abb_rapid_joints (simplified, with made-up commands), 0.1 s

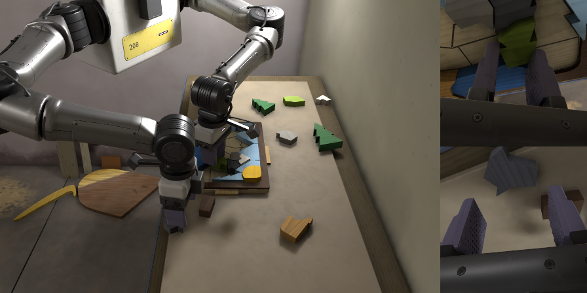R joints 97 59 -109 99 -89 76 14, 523 -366 73, 1 0 -100, -43 90 -1, 66. L joints 86 -9 -97 76 87 -82 93, 462 -176 59, 1 -1 -100, 13 -99 1, 30. Torso joints 410. Base. Camera 915 -758 653, -47 64 -61, 80 60 0
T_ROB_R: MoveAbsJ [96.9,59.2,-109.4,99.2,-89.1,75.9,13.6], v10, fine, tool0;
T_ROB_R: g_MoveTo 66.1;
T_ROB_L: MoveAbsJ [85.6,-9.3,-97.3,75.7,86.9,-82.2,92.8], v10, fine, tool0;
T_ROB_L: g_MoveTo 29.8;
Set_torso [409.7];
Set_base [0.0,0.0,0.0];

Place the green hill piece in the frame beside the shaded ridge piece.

T_ROB_L: MoveAbsJ [85.2,-9.2,-97.5,75.5,86.6,-82.0,93.1], v40, fine, tool0;
T_ROB_L: g_MoveTo 23.8;
Set_base [0.1,0.0,0.0];
